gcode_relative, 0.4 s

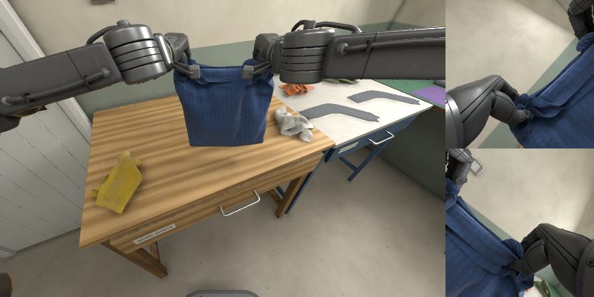R 596 -88 481, 61 8 -79, 78 11 62, 7, tips 12 22 104, 17 42 105, 2 41 107, -11 39 102, -23 40 92. L 597 88 482, 61 -9 -79, -78 12 -62, 5, tips 14 -23 105, 18 -41 105, 5 -41 107, -11 -39 102, -23 -40 92. Base. Head 0 46. Camera 134 -2 651, 70 0 -72, 0 -100 0

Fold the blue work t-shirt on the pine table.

T1 G91 G1 X0.2 Y0.6 Z-0.1 A0.0 B0.0 C0.0 S0.0
T2 G91 G1 X0.2 Y0.6 Z-0.2 A0.0 B0.0 C0.0 S0.0
M100 (base) -53.4 110.9 -8.0
